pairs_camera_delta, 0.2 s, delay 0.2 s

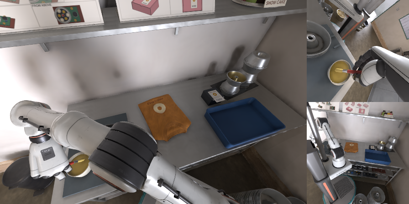R -409 291 575, -31 60 74, 51 76 -40, 8, tips 21 50 176, 34 79 178, 9 78 178, -15 61 79, -31 59 72. Base. Head 26 50. Camera 1645, 0 -64 -77

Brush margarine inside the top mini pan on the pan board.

position x=-16 y=+26 z=-6 rotation rx=+0.3 ry=-0.2 rz=+0.0 grip=-8 thumb thumb_x=+1 thumb_y=+18 thumb_z=-5 index index_x=-2 index_y=-9 index_z=-3 middle middle_x=+0 middle_y=-8 middle_z=-3 ring ring_x=+0 ring_y=+0 ring_z=-1 little little_x=+1 little_y=-1 little_z=+0 | base forward=+0 left=+0 turn_left=+0.0
